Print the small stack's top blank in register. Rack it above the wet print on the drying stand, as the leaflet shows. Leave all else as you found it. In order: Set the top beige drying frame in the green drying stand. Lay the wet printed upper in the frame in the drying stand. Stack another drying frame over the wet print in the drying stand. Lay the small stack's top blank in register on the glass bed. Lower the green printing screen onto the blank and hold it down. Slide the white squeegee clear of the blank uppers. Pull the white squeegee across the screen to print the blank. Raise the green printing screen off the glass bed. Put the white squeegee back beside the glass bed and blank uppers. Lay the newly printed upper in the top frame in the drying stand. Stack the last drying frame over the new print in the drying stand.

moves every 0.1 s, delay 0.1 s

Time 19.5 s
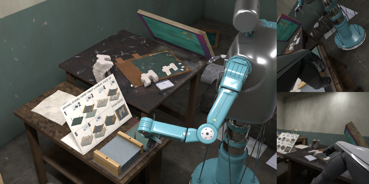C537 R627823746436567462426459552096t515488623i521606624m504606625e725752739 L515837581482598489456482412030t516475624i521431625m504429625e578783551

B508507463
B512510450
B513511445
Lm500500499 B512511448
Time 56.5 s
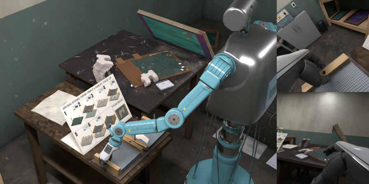C537 R641823746430567477438459567096t515488623i521606624m504606625e734752719 L460858576502598521562482577018t515470624i521438625m504437625e545785580

L499471500502500499500
L500461500e504495481
L501456501
L504456504
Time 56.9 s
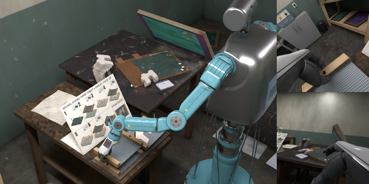C537 R641823746430567477438459567096t515488623i521606624m504606625e734752719 L460843577502597522562481576018t515470624i521438625m505437625e547783573

L510464512
L520478524501499499500
L528492533
L531499536
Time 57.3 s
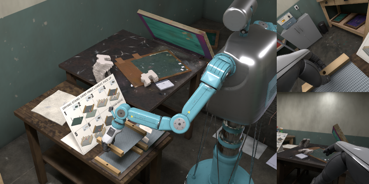C537 R641823746430567477438459567096t515488623i521606624m504606625e734752719 L467833585502597523561481577018t515470624i521438625m505437625e552786570

L531502536500499499500
L531503537
L531503537e514512508
L531503537501499499500e513511509
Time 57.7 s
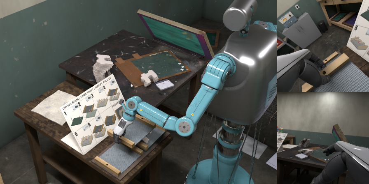C537 R641823746430567477438459567096t515488623i521606624m504606625e734752719 L481834601502597522560481578018t515470624i521438625m505437625e559792574

L531503536
L530502535
L525502530
L518501522500499499500
